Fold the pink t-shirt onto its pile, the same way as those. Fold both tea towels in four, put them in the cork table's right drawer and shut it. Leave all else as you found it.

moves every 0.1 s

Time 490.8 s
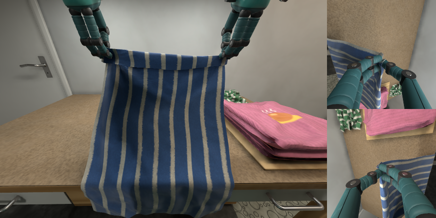C526 R544498335500591542500542409000t500494644i512502647m488507644e604438266 L460499335500591542500458591000t500507645i512493646m488494646e402432265 E500526

R500505523505500500500 L500505523505500500500e508503507
R500505523506500500500 L500504524506500500500
R501504523506500500500 L500503524506500500500
R500503523506500500500 L500504523505500500500
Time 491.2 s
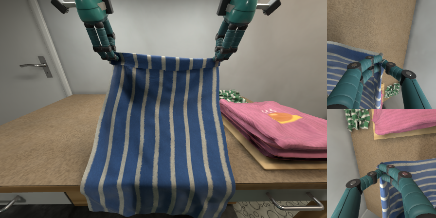C526 R544500345500587549500549413000t500494644i512502647m488507644e602441269 L460501345500587549500451587000t500507645i512493646m488494646e405434268 E500526

R500504523506500500500 L500504523506500500500
R500504523506500500500 L500504523506500500500
R500504523505500500500e492504506 L500504523506500500500
R500503523506500500500e491503506 L500503523506500500500
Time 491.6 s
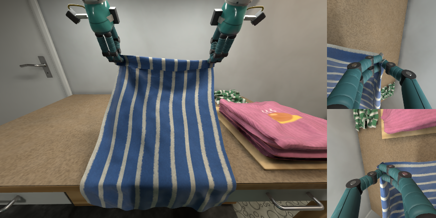C526 R544502356500583556500556417000t500494644i512502647m488507644e599444272 L460502356500583556500444583000t500507645i512493646m488494646e408438271 E500526

R500503523506500500500 L500503523506500500500
R501504523506500500500 L500503524506500500500
R500504524506500500500 L500504523506500500500
R500503524506500500500 L500503523506500500500
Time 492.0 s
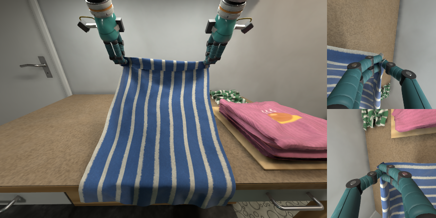C526 R544504367500578563500563422000t500494644i512502647m488507644e595447275 L460504366499578563500437578000t500507645i512493646m488494646e412441275 E500526

R500502521505500500500 L500502522505500500500
R500501513503500500500t500511495 L500501513503500500500
L500500504
R500499500501500500500
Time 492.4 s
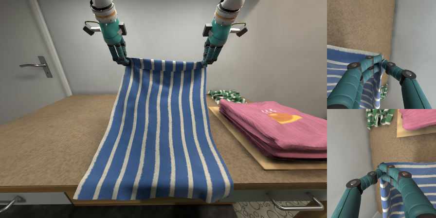C526 R544504371500575566500566425000t500494644i512503648m488507644e592449277 L460504371499575566500434575000t500507645i512493646m488494646e414444276 E500526

Rm500496499
hold
Rm500495498
hold
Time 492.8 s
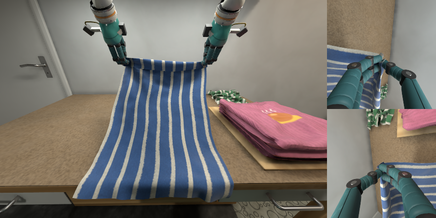C526 R544504371500575566500566425000t500495644i512503648m488507644e592449277 L460504371499575566500434575000t500507645i512493646m488494646e414444276 E500526

R501500499 L500501500
R501502499 L500502499
L500503499
hold
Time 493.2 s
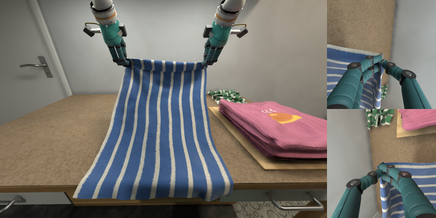C526 R545505371500575566500566425000t500495644i512503648m488507644e593450277 L460505371499575566500434575000t500507645i512493646m488494646e414444277 E500526

R499500500
hold
hold
hold
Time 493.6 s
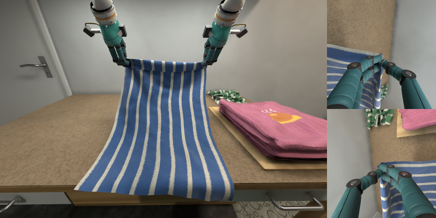C526 R544505371500575566500566425000t500495644i512503648m488507644e593450277 L460505371499575566500434575000t500507645i512493646m488494646e414444277 E500526

hold
hold
hold
hold
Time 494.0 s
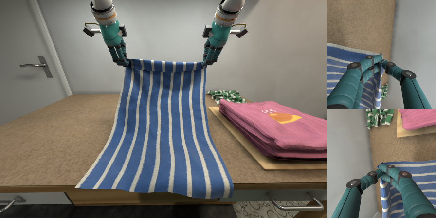C526 R544505371500575566500566425000t500495644i512503648m488507644e593450277 L460505371499575566500434575000t500507645i512493646m488494646e414444277 E500526

hold
hold
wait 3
R500501506502500500500 L500500504502500500500
R500501512503500500500 L500500508503500500500
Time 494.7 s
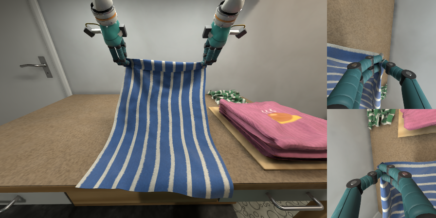C526 R544505373500574568500568426000t500495644i512503648m488507644e592450277 L460505372499574567500433574000t500507645i512493646m488494646e414444277 E500526

R500502514503500500500 L500501510503500499500
R500501514504500500500 L501500510503500499500
R500500514504500500500 L500500510503500500500
R499500514504500500500 L500500510503500500500
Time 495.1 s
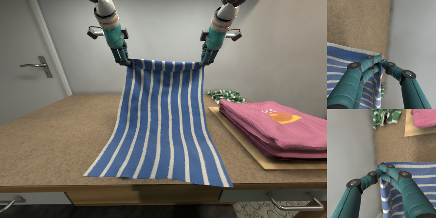C526 R544505379500570571500571430000t500495644i512503648m488507644e589453279 L460505377500571570500430571000t500507645i512493646m488494646e416446278 E500526

R499501514505500500500 L500500510503500500500e505501502
R500501514504500500500 L500500510503500500500e505501502
R500501514504500500500 L500500510503500500500e504503502
R500501514504500500500 L500500509503500500500
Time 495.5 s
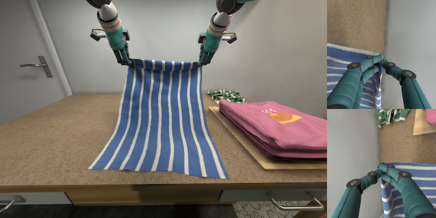C526 R544505386500565576500576435000t500495644i512503648m488507644e586455281 L460505381500568573500427568000t500507645i512493646m488494646e418447279 E500526

R500502513504500499500 L500501509503500500500
R499500513504500499500 L500501509503500500500
R500500508 L500500506
hold
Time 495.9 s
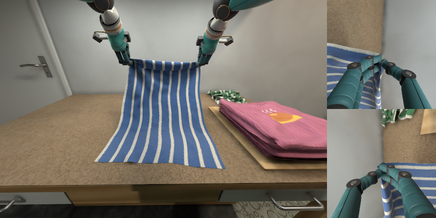C526 R544506390500562578501578438000t500495644i512503648m488507644e583458282 L460505384500566575500425566000t500507645i512493646m488494646e420449280 E500526

hold
hold
R500500500
hold
L499501500
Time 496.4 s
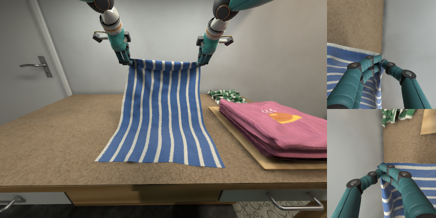C526 R544506390500562578501578438000t500495644i512503648m488507644e583458282 L460505384500566575500425566000t500507645i512493646m488494646e420449280 E500526

R500500500
hold
L500500500
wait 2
R499504498498500501500 L500509498498500499500
R499508495495500501500 L499517496497501499500
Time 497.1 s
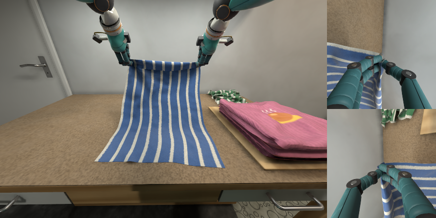C526 R544506390500563578500578437000t500495644i512503648m488507644e583458282 L460507384500567575500425567000t500507645i512493646m488494646e419450280 E500526

R499510493494500500500 L499520495496501500500
R499508492494500500500 L499517494496500500500
R499507490494500500500 L499516493496500500500
R499507489495500500500e501496499 L499514493496500500500
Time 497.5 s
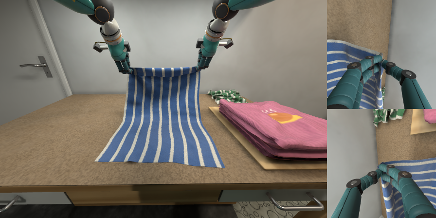C526 R543510387500569572500572431000t500495644i512503648m488507644e583458282 L460514381501570571500429570000t500507645i512493646m488494646e419453281 E500526

R499506489495500500500 L498511493496500500500
R499504488494500500500 L498509492495500500500
R499504487494500500500 L498509490495500500500
R498503485495500500500 L499507490495500500500
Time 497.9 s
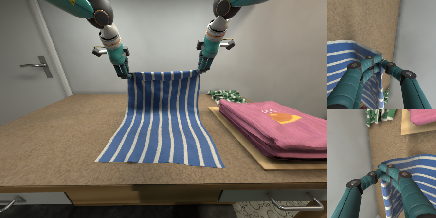C526 R543513380500576565500565424000t500495644i512503648m488507644e584457281 L459520377501576565500435576000t500507645i512493646m488494646e418454280 E500526

R498503483495500500500 L499506489495500500500
R499503482495500500500 L499505489495500500500
R498503482495500500500 L499504488495500500500
R498502482495500500500 L498504488495500500500
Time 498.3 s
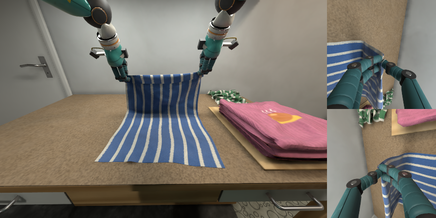C526 R542514372500580560500560420000t500495644i512503648m488507644e588455280 L459522372501580560500440580000t500507645i512493646m488494646e416453280 E500526

R499502482495500500500 L498503487495500500500
R499503483496500500500 L499502487496500500500
R499502483496501500500 L499501487496500500500
R499502483496500500500e506493496 L499501486496500500500e496493497
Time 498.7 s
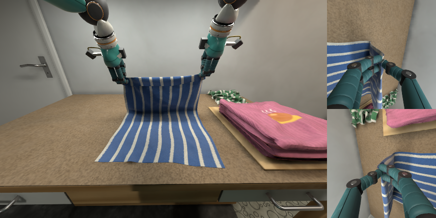C526 R542515366500583555500555417000t500494644i512502648m488507644e591453278 L458523367501584555500445584000t500507645i512493646m488494646e413452278 E500526

R499502482496500500500 L499501485496500500500
R499501482496500500500 L499501485496500500500
R499501483496500501500 L498501485496500500500
R499501483496500501500t500511494 L498501485497500500500
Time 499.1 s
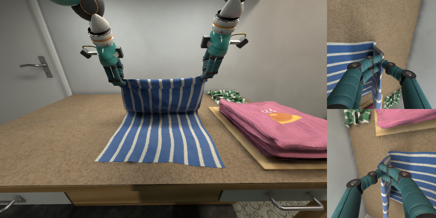C526 R541516357500587550500550413000t500494644i512502648m488507644e594451277 L457524359501587549500451587000t500507645i512493646m488494646e411449277 E500526

R499502483496500500500 L499501485496500500500
R499502483496500500500 L499501486496500500500
R500502484496500500500 L499502487496500500500
R500503484497500500500 L499503487496500500500
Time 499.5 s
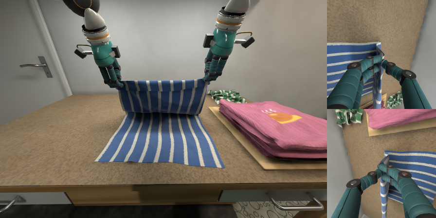C526 R541517349500590544500544410000t500494644i512502648m488507644e596450275 L457524353501590544500456590000t500506645i512493646m488494646e408448275 E500526

R499504484497500500500 L499503487497500500500
R499505484496500500500 L499503488497500500500
R499507484496500500500 L499505489497500500500
R499508485497500500500e503497498 L500506489497500500500
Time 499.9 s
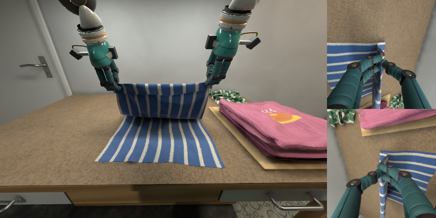C526 R540519342499592540500540408000t500494644i512502648m488507644e598450274 L457526347501592540500460592000t500506645i512493646m488494646e406448274 E500526

R500509485497500500500 L499508489497500501500
R499509485497500500500 L499508489496500500500
R500510485497500500500 L499508490496500500500
R500511486497500500500 L500509490497500500500
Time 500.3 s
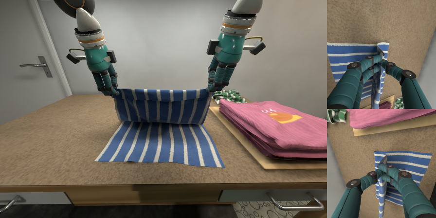C526 R540523335499593536500536407000t500494644i512502648m488507644e600449273 L456529343500594535500465594000t500506645i512493646m488494646e405448274 E500526

R500512486496500500500 L500510490497500500500
R499512486496500500500 L499510490497500500500e500500499
R499512487497500500500 L499509490497500500500
R499512488497500500500 L500508491497500500500
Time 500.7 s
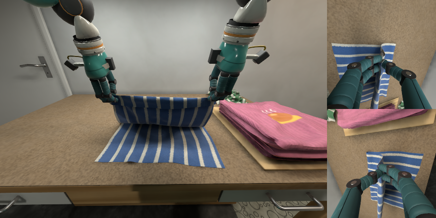C526 R540529329500595531500531405000t500494644i512502648m488507644e601451273 L456534338501595531500469595000t500506645i512493646m488494646e405449273 E500526

R500513488497500500500 L499511491497500500500
R499512489497500500500 L500510491497500500500
R499512489 L499510491497500500500
R499514489498500500500 L499511491
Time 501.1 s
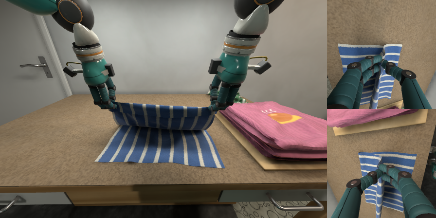C526 R540534323500596528500528404000t500494644i512502648m488507644e601454273 L456538334500596527500473596000t500506645i512493646m488494646e404451274 E500526

R500514489497500500500 L500511492498500500500
R500514489497500500500 L500511492497500500500
R500515490498500500500 L499511492497500500500
R500516491498500500500 L499512492498500500500
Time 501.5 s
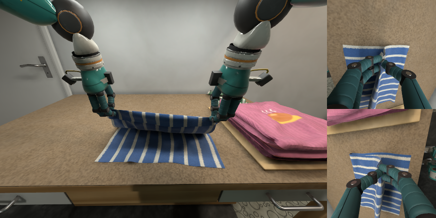C526 R540541319500597524500524403000t500494644i512502647m488507644e602457273 L456543330500597523500477597000t500506645i512493646m488494646e404453274 E500526

R499515491497500500500 L500512493498500500500
R499515491497500500500 L500512493498500500500
R499515491498500500500 L499512494498500500500
R499515492498500500500e498505502 L499513494498500500500
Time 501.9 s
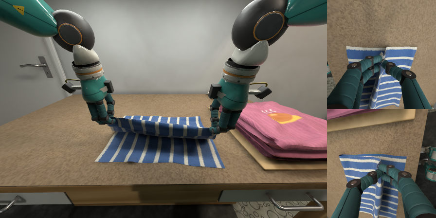C526 R539547315500598520500520402000t500494644i512502647m488507644e601460274 L456549327500598520500480598000t500506645i512493646m488494646e404456274 E500526

R500516492498500500500e498505502 L500514494498500500500
R501516493498500500500 L500514495498501500500
R500516493498500500500 L500514495498501500500
R500516493498500500500 L500514496498500500500
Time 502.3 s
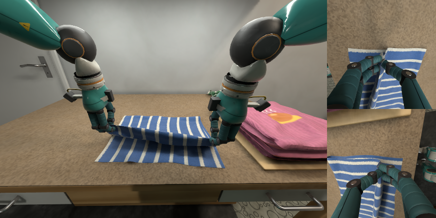C526 R539554311500598517500517402000t500494644i512502647m488507644e601463275 L456555324501598517501483598000t500506645i512493646m488494646e404459275 E500526

R500517493498500500500 L499515496498499500500
R500516494 L499515496498500500500
R500509497499500500500 L500509498
R500503499
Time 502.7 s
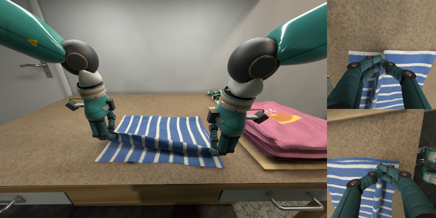C526 R539560309500599515500515401000t500494644i512502647m488507644e600467276 L456560323500599515500485599000t500506645i512493646m488494646e405463276 E500526

L500500500
hold
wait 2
R500499500 L500499499
R500497499 L500498498e501495500
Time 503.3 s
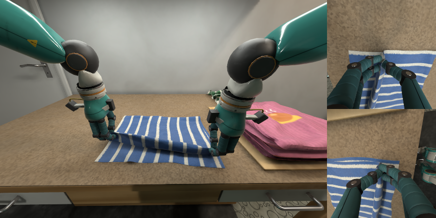C526 R539561309500599515500515401000t500494644i512502647m488507644e600467276 L456560323501599515500485599000t500506645i512493646m488494646e405462276 E500526

R500497498 L500498499
hold
hold
hold
E500506
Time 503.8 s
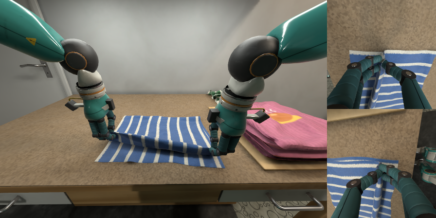C526 R539560308500599515500515401000t500494644i512502647m488507644e600467275 L456560322501599515500485599000t500506645i512493646m488494646e405461276 E500526

E500524
E500542
E500548
E500534
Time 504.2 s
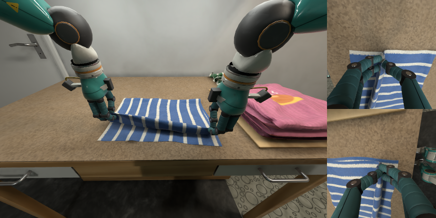C535 R539556309500599515500515401000t500494644i512502647m488507644e600463276 L456556323501599515501485599000t500506645i512493646m488494646e405458277 E500535

hold
hold
hold
hold
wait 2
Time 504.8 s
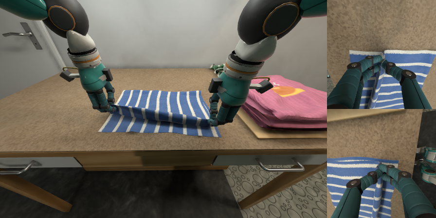C538 R539555309500599515500515401000t500494644i512502647m488507644e600462277 L456555324501599515501485599000t500506645i512493646m488494646e405457277 E500537

R501502500497500500500 L499503499497499500500
R501505499495500500500 L499505499494499500500
R501506498494500500500 L500506499494500500500
R501505498493500499500 L500506499494500500500
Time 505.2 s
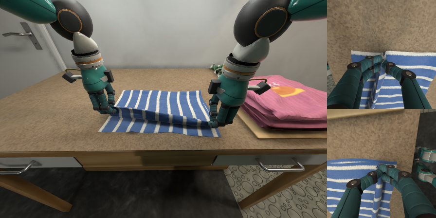C538 R539557309500600507500507400000t500494644i512502647m488507644e600463277 L456557323500600507500493600000t500506645i512493646m488494646e406459278 E500537

R501505498493500499500 L499507498493500501500
R501506498494500500500 L499507498494500501500
R502504499496500500500 L499504499496500500500
hold
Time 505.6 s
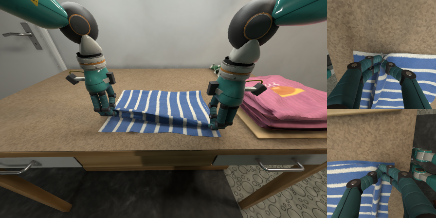C538 R540559308500600500500500400000t500494644i512502647m488507644e598465278 L456559322500600500500500600000t500506645i512493646m488494646e408461280 E500537

L499502500
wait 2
L499501500
hold
R500501501
L498500500
R500500500
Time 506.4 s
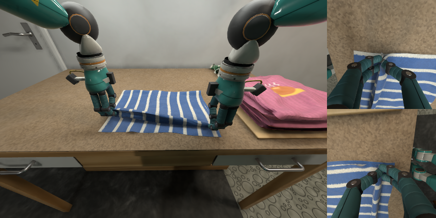C538 R540559308500600500500500400000t500494644i512502647m488507644e598465278 L456559322500600499500501600000t500506645i512493646m488494646e408461280 E500537

hold
R501500500
hold
R500501500
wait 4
R501501499t500509495i500489494m500497499 Lt500489494i500507496m500508496
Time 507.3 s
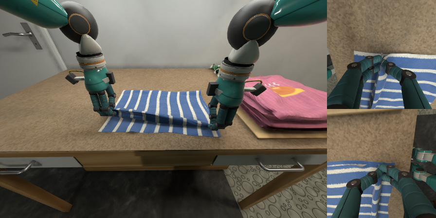C538 R540559308500600500500500400000t500494644i512502647m488507644e598465278 L455559322500600499500501600000t500506645i512493646m488494646e408461279 E500537

R501501498t500498499i500502498m500505501 L499501499t500506499i500492500m500492500
R500500497t500485501i500517499m500514502 L499501497t500526501i500475501m500474501
R500500497t500481502i500522500m500516503 L499500497t500531501i500472501m500473501
R500500497t500481502i500521500m500513502 L501500497t500529500i500475500m500474500
